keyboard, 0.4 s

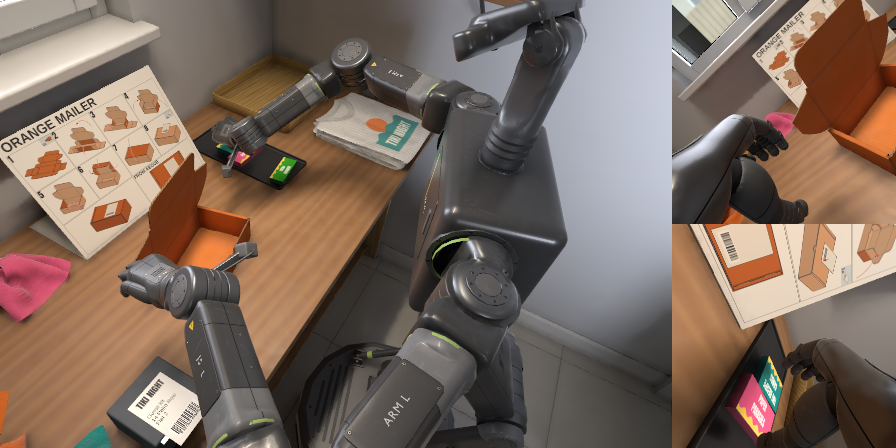R -210 789 1021, 18 78 60, -91 -10 41, 80, tips 15 -1 124, 21 94 125, 4 94 125, -13 95 122, -28 95 107. L -231 655 420, -19 97 14, 78 24 -58, 62, tips 15 -8 124, 21 -85 125, 4 -86 125, -12 -86 122, -26 -85 110. Base. Camera 856, 8 73 68, 99 -10 0

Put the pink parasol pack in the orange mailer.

R> f23 e1 x27 thumb 0 14 0 index 0 -14 0 middle 0 -14 1 ring 0 -13 0 little 0 -13 2 L> x1 little 0 1 0
